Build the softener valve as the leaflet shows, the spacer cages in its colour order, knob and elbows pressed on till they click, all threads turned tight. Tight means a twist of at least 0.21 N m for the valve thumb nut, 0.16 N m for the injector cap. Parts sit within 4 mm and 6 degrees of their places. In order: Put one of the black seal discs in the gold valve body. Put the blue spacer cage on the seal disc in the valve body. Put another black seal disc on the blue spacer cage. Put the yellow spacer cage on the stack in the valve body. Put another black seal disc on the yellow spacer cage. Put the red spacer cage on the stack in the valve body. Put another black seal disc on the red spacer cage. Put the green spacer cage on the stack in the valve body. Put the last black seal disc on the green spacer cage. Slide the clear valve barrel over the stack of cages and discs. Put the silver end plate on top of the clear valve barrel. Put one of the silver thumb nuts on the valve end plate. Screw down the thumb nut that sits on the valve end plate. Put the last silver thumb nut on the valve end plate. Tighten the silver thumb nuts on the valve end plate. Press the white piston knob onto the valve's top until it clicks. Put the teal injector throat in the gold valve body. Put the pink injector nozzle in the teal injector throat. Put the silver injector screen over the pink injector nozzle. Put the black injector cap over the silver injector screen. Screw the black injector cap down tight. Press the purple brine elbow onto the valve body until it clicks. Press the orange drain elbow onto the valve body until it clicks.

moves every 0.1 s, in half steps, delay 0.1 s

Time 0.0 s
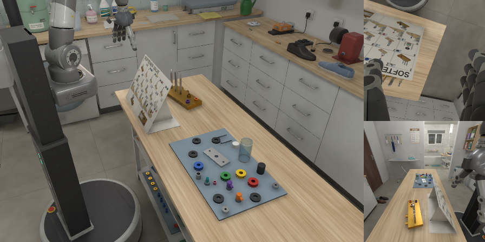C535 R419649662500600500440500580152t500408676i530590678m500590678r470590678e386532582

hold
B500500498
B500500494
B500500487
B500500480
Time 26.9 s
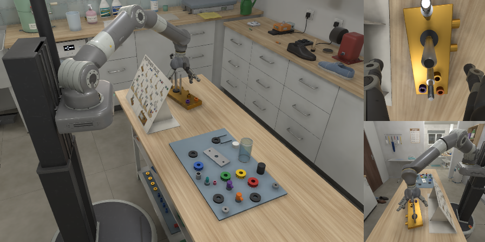C535 R497709643494600500592505538143t500415676i530621660m500582679r470623658e444589582

R541502381500550500500t500511499m500490499
R543502379498556499500t500508500m500489500
R543504381498560499500t500507500m500489500
R541504381498564499500t500506500m500488500e509468473
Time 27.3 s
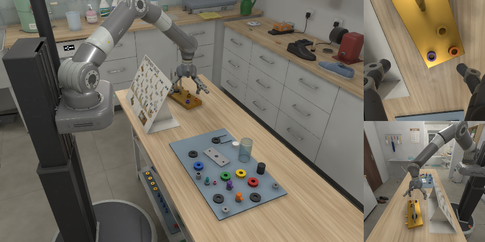C535 R506710620496600502600504501123t500424676i530621661m500571678r470623658e447577574

R536504381498566499500t500506500m500489500e505474476
R533506379498566499500t500507500m500489500
R529506378498568499500t500508500m500488500
R525504376496572500500t500508500m500488500
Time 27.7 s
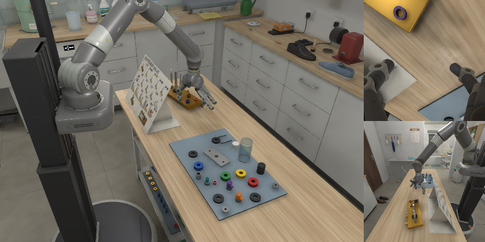C535 R513711593498600504587504450102t500431676i530621661m500557678r470623658e449571568

R521504377496572500500t500509500m500488500
R517506375498570499500t500509500m500488500
R513506374498570499500t500509500m500488500
R509504374497570501500t500509500m500495500e516496483
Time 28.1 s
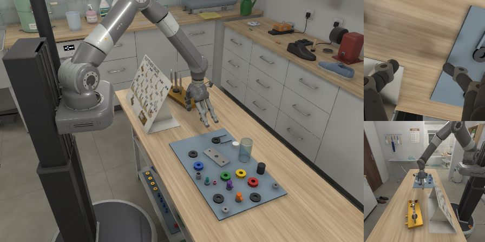C535 R517712565499600503547503412079t500441676i530621661m500543678r470623658e453568562

R504506376497568501500t500509500m500495500
R500506374496566500500t500509500m500497500
R498506374496564500500t500511500
R494506374497560501500t500512500
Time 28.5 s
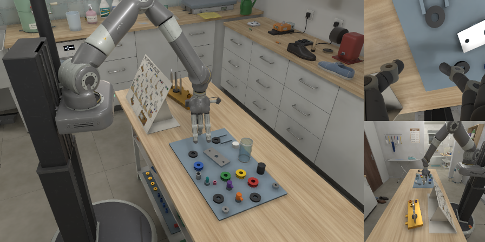C535 R518713537500600502497502400064t500451676i530621661m500538678r470623658e458568557

R494506374497556501500t500502499m500495499r500501499
R494508374498552499500t500507499i500501499m500486497r500498501
R495510377498546499500t500502500i500504496m500498500r500501499
R494512383497542501500t500509499i500502498m500493499r500500499
